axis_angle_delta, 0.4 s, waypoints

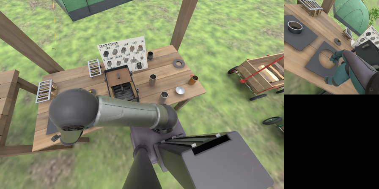R 241 479 85, 0 0 -100, 100 0 0, 56, tips 15 11 124, 23 82 125, 6 83 125, -10 40 66, -21 39 59. Base. Camera -1 137 801, 41 -14 -90, -32 -95 0

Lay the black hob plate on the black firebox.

position: 0.0 -0.1 -7.3; rotation: -0.65 0.52 0.55 0.3; gripper: 5.6; thumb: 0.0 0.0 0.0; index: 0.0 0.0 0.0; middle: 0.0 0.0 0.0; ring: 0.0 0.1 0.0; little: 0.0 0.0 -0.1
base: 0.0 0.0 0.0
